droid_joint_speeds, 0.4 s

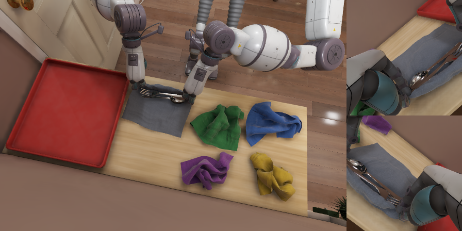R joints 44 60 -18 125 43 -75 36, 636 -337 40, -1 0 -100, 100 7 -1, 0, tips 20 54 153, 31 62 155, 6 61 155. L joints 85 19 -70 113 28 -92 62, 656 -129 43, -1 0 -100, -97 25 1, 0, tips 21 -51 151, 30 -68 154, 6 -65 152. Torso joints 400. Base. Camera 980 -177 765, -29 -1 -96, -14 99 3

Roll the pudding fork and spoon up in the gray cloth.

[0.03, 0.00, 0.00, -0.01, 0.02, -0.01, -0.01, 1.00, 0.000, 0.000, 0.000, 0.000, 0.000, 0.000, 0.000, 0.000, 0.000, 0.01, 0.00, 0.01, -0.01, 0.01, 0.00, -0.01, 1.00, 0.000, 0.000, 0.000, 0.000, 0.000, 0.000, 0.000, 0.000, 0.000, 0.000, 0.000, 0.000, 0.000]
